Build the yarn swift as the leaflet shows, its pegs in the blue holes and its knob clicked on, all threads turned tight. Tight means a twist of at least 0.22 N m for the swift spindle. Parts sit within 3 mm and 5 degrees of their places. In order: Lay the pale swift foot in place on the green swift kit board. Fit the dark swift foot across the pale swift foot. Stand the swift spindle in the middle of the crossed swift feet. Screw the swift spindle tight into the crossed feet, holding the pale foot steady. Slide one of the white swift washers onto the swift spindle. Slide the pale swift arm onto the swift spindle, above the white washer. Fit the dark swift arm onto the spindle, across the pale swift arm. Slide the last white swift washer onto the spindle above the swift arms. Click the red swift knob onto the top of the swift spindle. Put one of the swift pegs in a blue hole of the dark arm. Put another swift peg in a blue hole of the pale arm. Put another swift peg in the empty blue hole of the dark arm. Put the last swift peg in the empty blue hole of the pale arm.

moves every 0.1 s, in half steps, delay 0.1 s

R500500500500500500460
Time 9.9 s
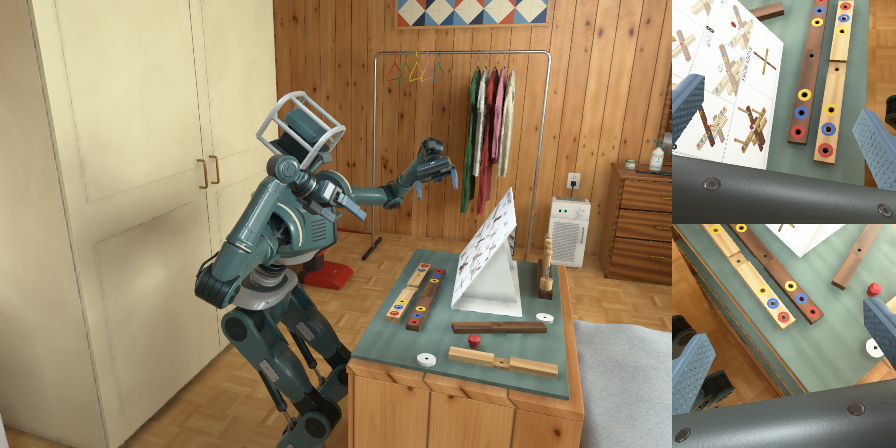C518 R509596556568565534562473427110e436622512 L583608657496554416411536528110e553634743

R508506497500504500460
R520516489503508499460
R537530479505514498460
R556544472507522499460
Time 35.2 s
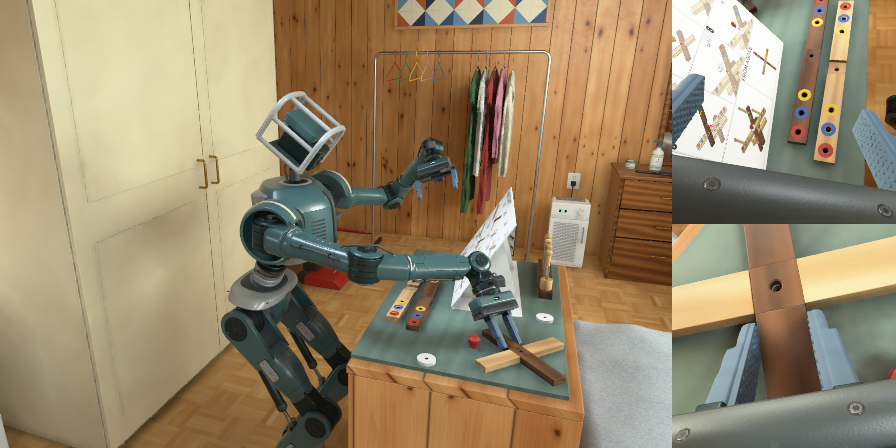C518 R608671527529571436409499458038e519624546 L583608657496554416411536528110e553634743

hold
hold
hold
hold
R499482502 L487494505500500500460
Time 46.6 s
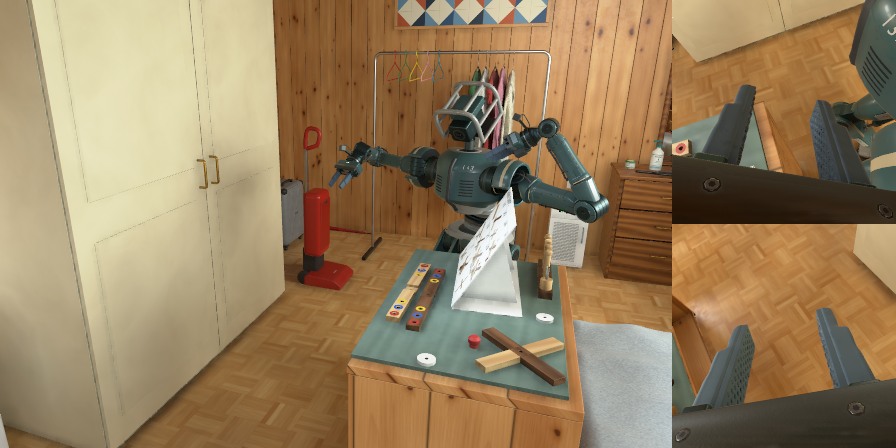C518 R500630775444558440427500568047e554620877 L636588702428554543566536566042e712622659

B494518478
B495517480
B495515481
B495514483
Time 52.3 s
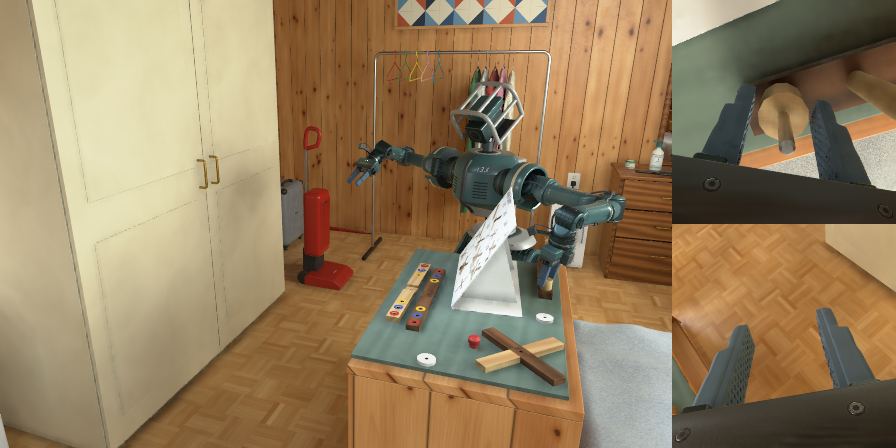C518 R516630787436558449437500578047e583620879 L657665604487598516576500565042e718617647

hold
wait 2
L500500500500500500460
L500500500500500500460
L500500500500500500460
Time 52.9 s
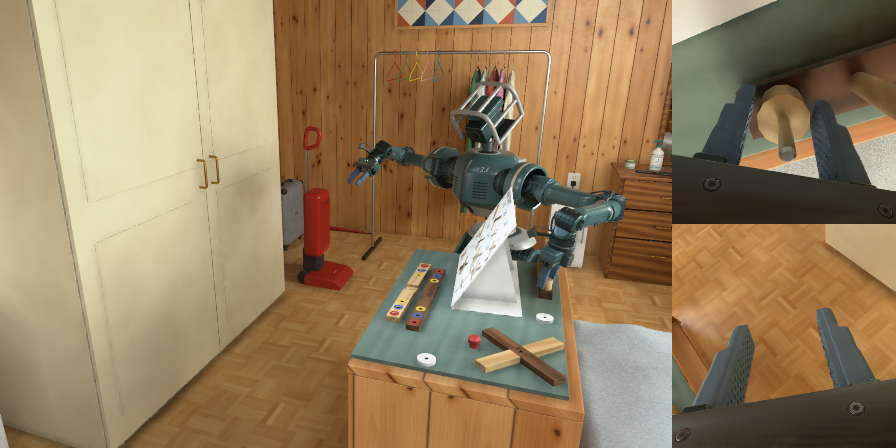C518 R516630787436558449437500578047e583620879 L657665604487598516576500565033e718617647

hold
hold
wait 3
L500486500
L501470498
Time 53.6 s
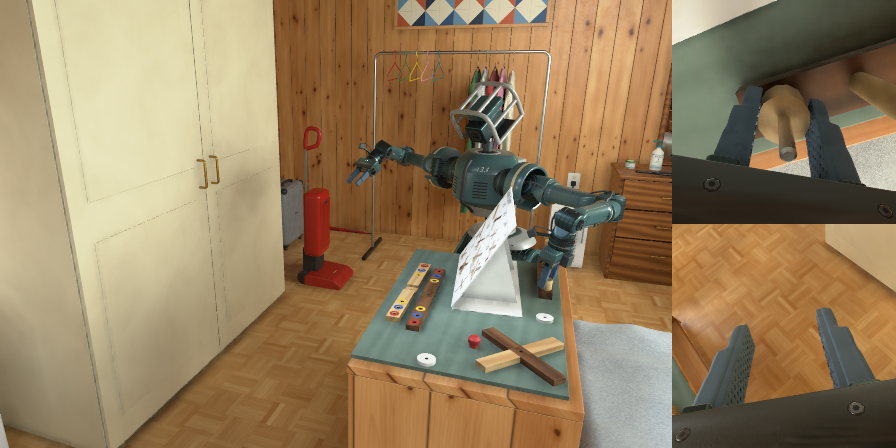C518 R516630787436558449437500578047e583620879 L657665604487598516576500565032e718617647

L503460497502498501500
L506458496
L518452488504494506500
L528446481505488509500
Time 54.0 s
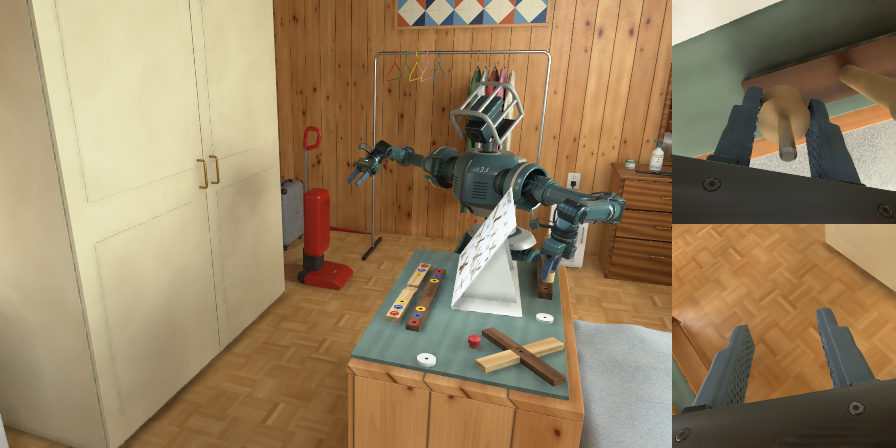C518 R516630787436558449437500578047e583620879 L658656603485597517575500566032e718618646

L522442485505482509500
L506440492505478509500
L485436500502472510500
L467434505501466509500
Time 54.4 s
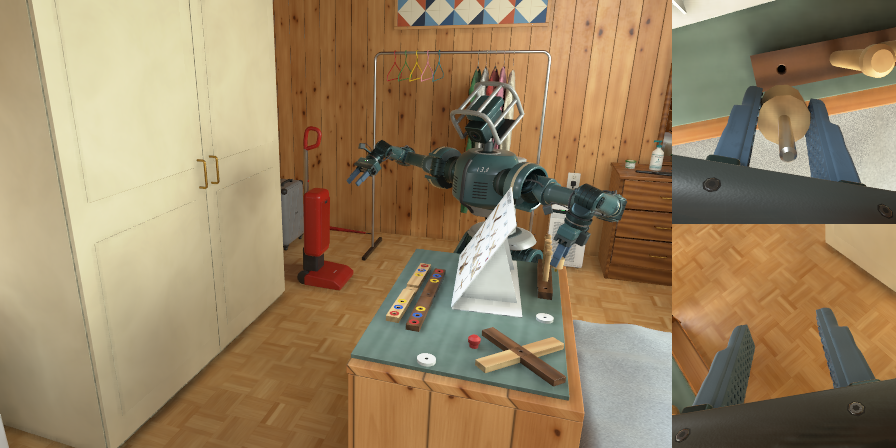C518 R516630787436558449437500578047e583620879 L661643600476595517564503576032e717618646

L461432509501466507500
L460430511501466509500e465512481
L465428515501464509500e482494490
Re499498502 L476426520501464509500e493480497
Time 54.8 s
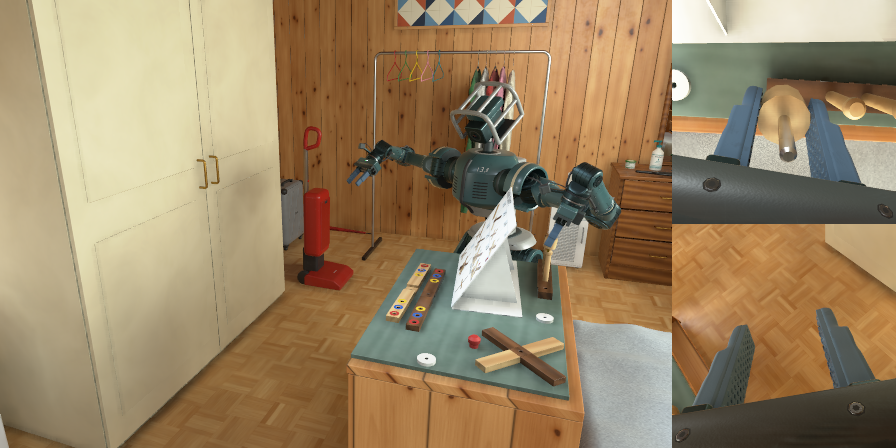C518 R516630787436558449437500578047e583620879 L653628602466594510542506591032e710620643

Re499498502 L485426524501468509500e502474501
L491426527500470511500
L493430532500470511500
L492438534501472509500
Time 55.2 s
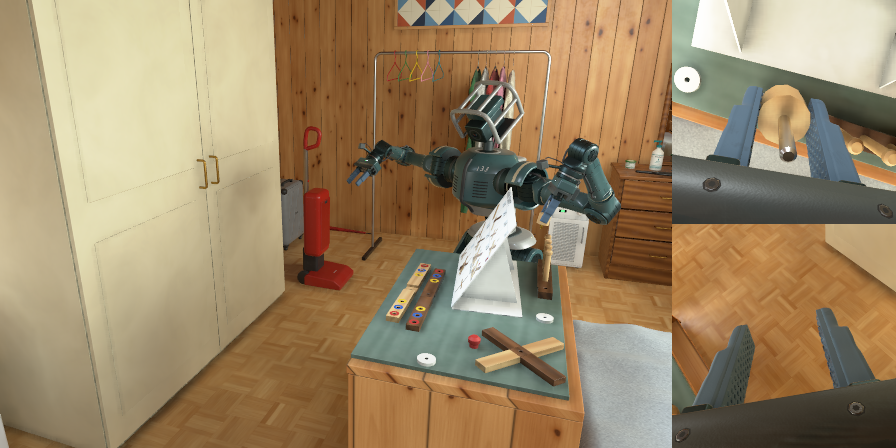C518 R516630787436558449437500578047e583619879 L649610609457591499515509599032e710616643

L488438538501472507500
L475436548502470510500e493468501
L459434559501466509500e487460501
L448440565501466507500e474460495
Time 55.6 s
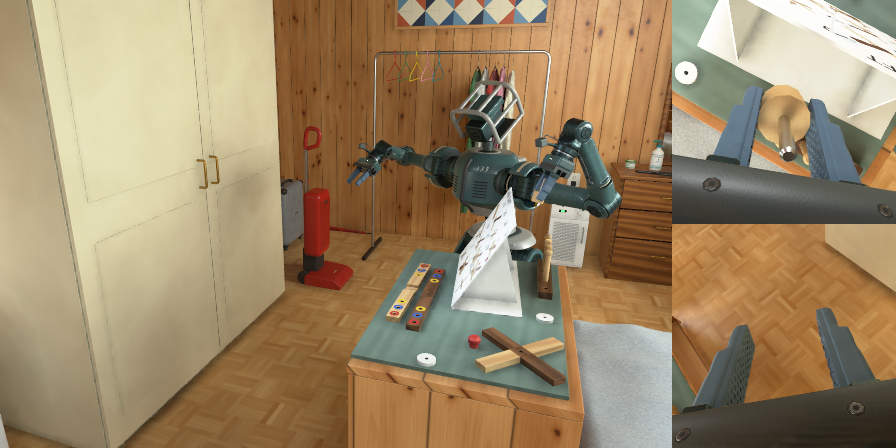C518 R516630787436558449437500578047e582620879 L644597619454588489492508599032e709609643

L440440568501466507500e457452493
L438446567501470507500e457452494
L439450565501470507500e452446499
L438450567501468507500e450438505
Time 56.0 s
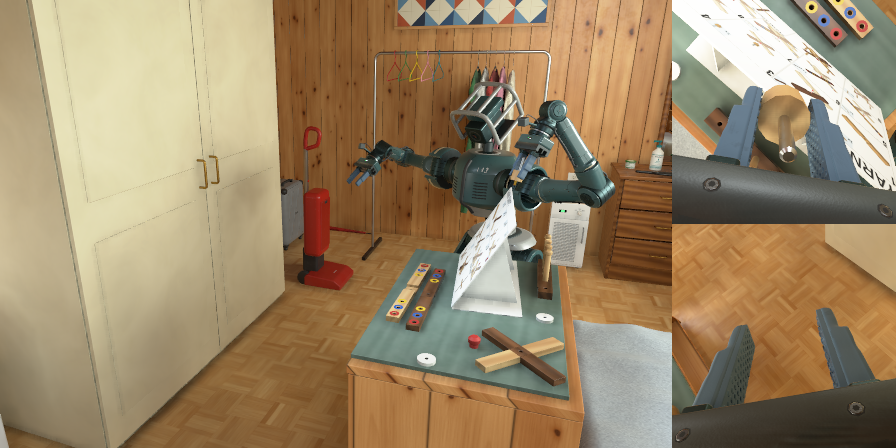C518 R516630787436558449437500578047e582620879 L630584633454586478468507594032e699598642

L438448567501468507500e455428513
L441448566501470507500e461418525
L441450566501470507500e465412537
L441450566501470507500e464410548
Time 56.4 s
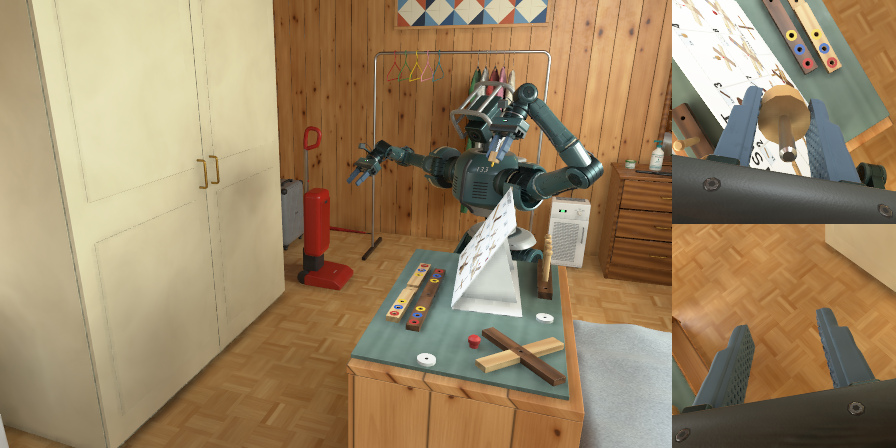C518 R516630787436558449437500578047e582620879 L618575646456584469448505586032e690580647

L442450564501470507500e458418552
L449456559501472507500e452434547
L455464550501476507500e452448540
L467474536500484504500
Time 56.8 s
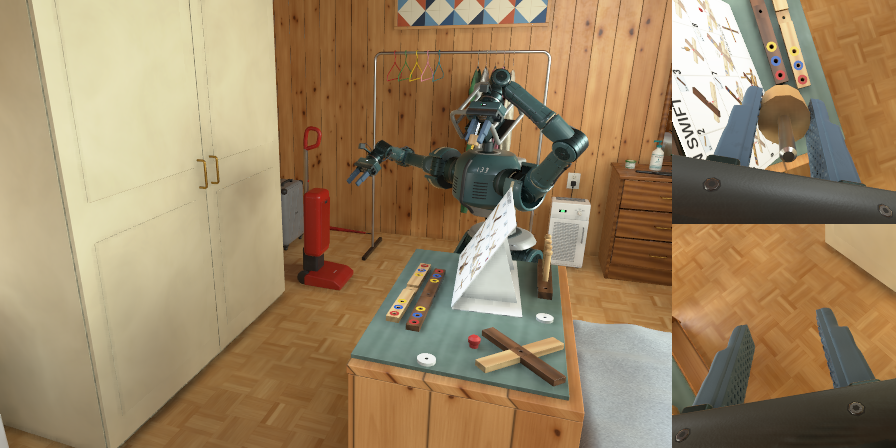C518 R516630787436558449437500578047e582620879 L606564659460583460430501572032e680565657

L482484521499490502500
L492492509
hold
hold
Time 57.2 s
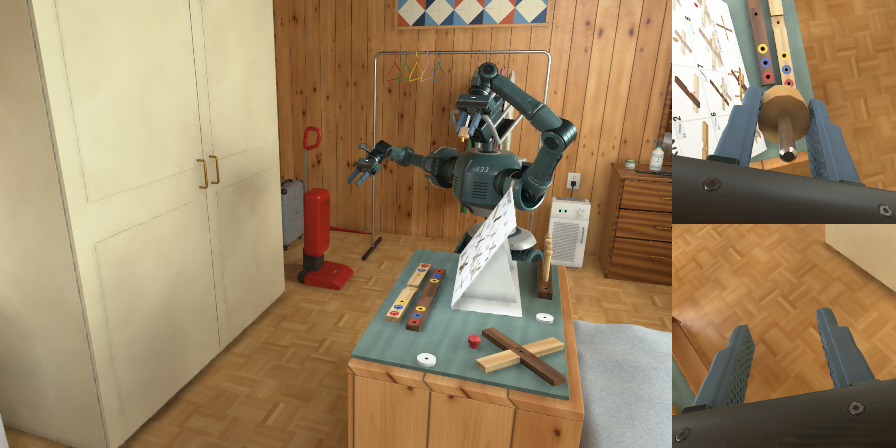C518 R516630787436558449437500578047e583620879 L602561663462582457426500567032e676562660

hold
B501498500
B503494500
L500500500 B505489500
B508484500
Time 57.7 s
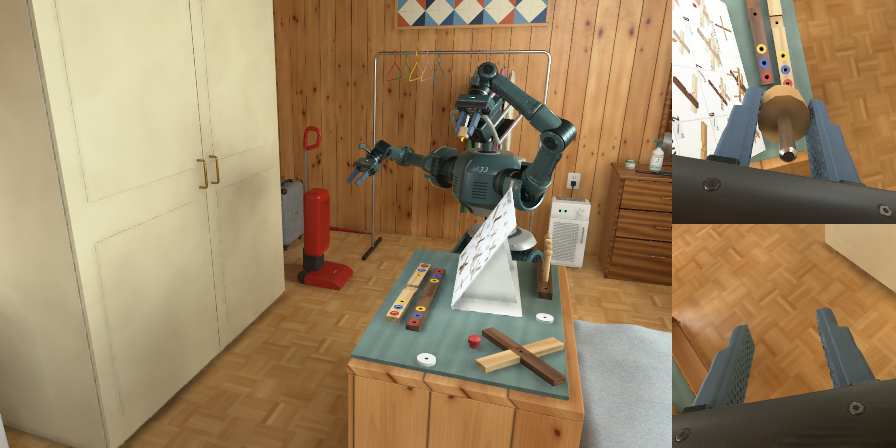C518 R514630788436558449437500578047e580620881 L600561665462582457426500567032e674562661

B510479500
B512475500
B514471500
B515468500
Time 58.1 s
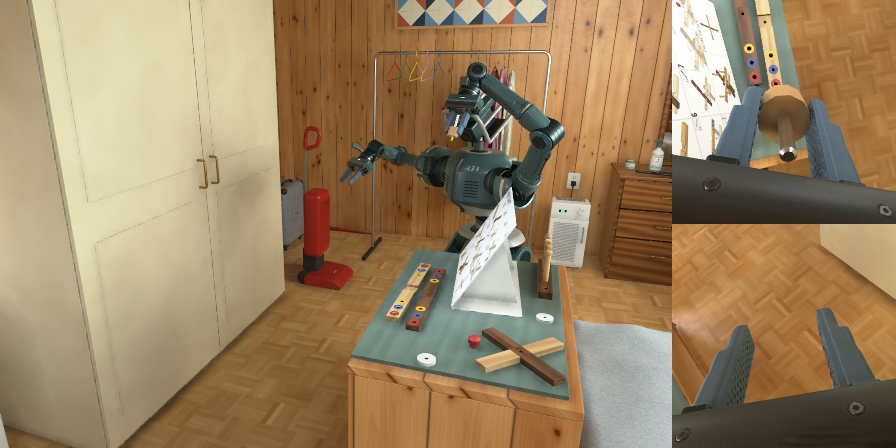C518 R504630794436558449437500578047e570620887 L590561670462582457426500567032e664562667

B516466500
B517465500
B517465500
B517464500
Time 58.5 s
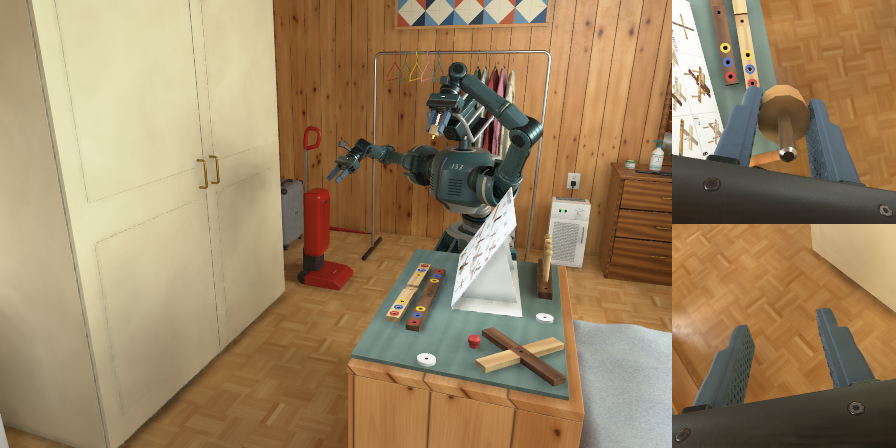C518 R491630801436558449437500578047e555620895 L577561678462582457426500567032e649562676

B517465500
B517466500
B515469500
B513472500
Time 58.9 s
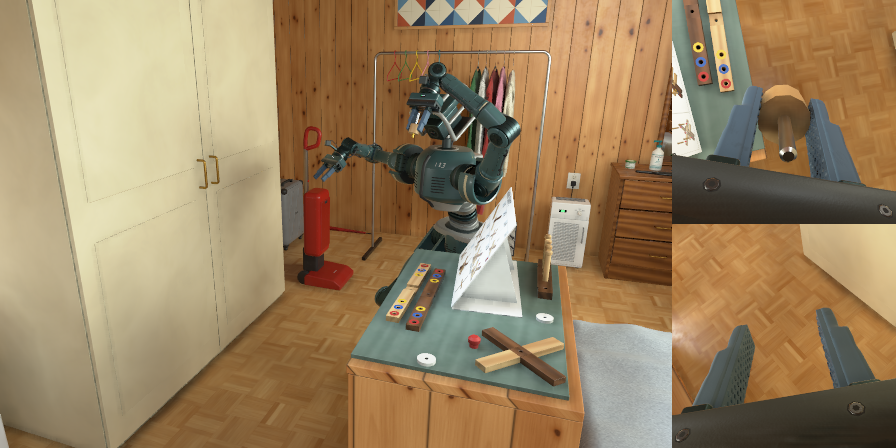C518 R474630811437558449437500578047e541620904 L560561688462582457426500567032e635562684

B512475500
B510479500
B508484500
B506489500
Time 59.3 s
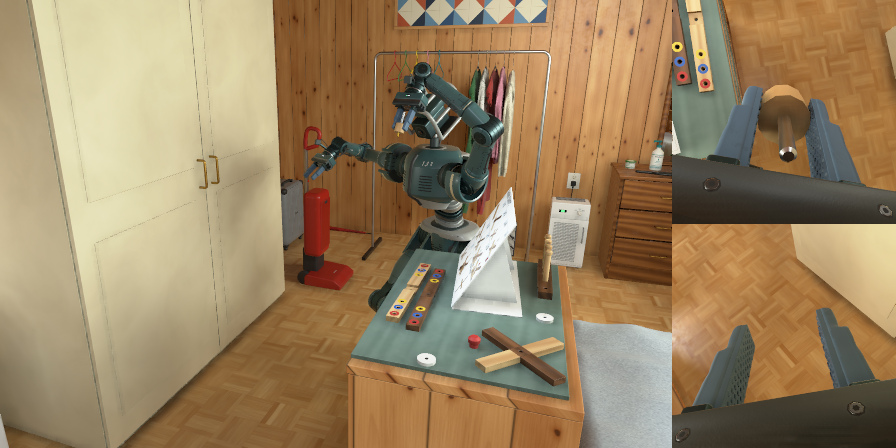C518 R466630816437558449437500578047e532620909 L552561693462582457426501567032e625562689

B503494500
B501498501
B502499502
B505497505
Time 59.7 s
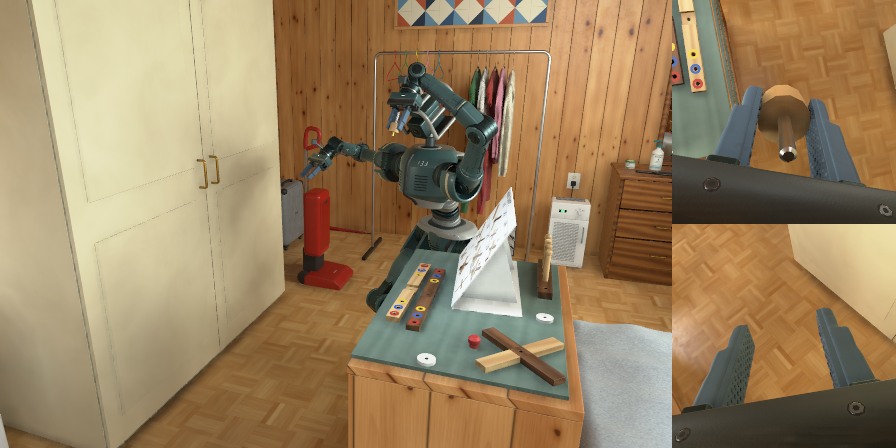C518 R463630817437558449437500578047e529620909 L550561694462582457426500567032e624562690

B508494508
B511492510
B514490513
B517489516
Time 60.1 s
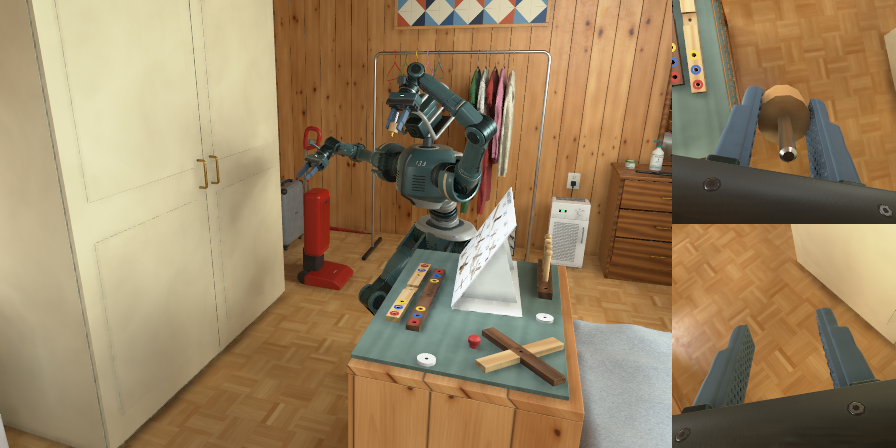C518 R458630813438558447435500576047e521620907 L548561692463582456424500565032e622562691

B520487519
B522486521
B524484523
B527482525
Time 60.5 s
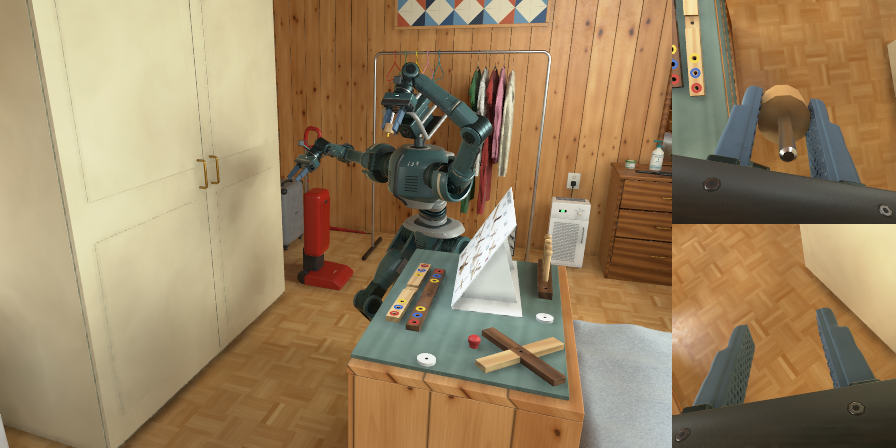C518 R447630804441558443431500572047e502620901 L544561689465582454420500561032e617562692

B530481528
B533479531
B535478533
B537476535
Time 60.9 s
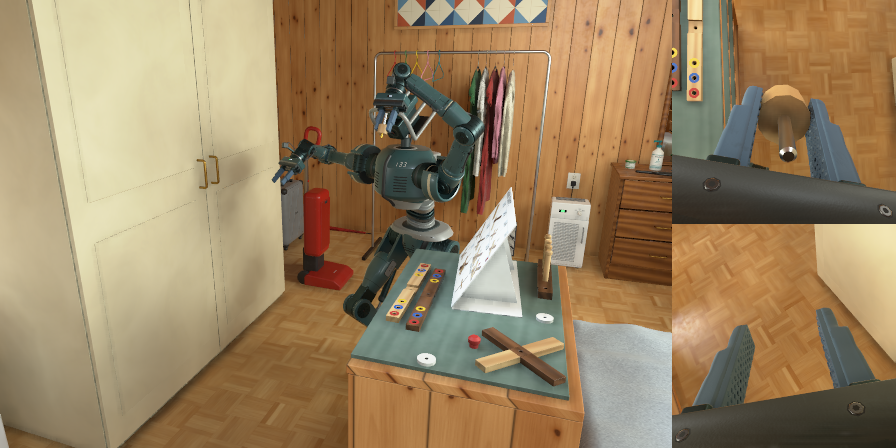C518 R431630789446558438424500566047e476620890 L538561683470582451415500553032e610562693

B539475537
B542474540
B544473542
B546471543
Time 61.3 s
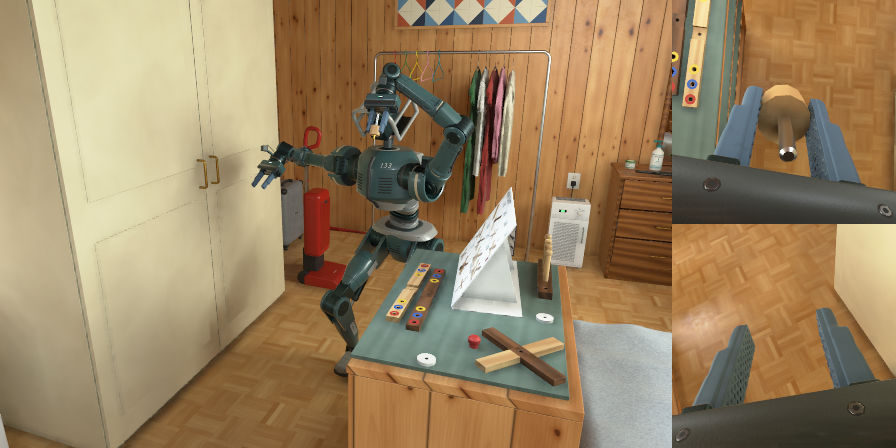C518 R412630768454558433417500556047e445620873 L531561675476582448410500543032e601562693

B548470545
B550469547
B551469547
B553468549
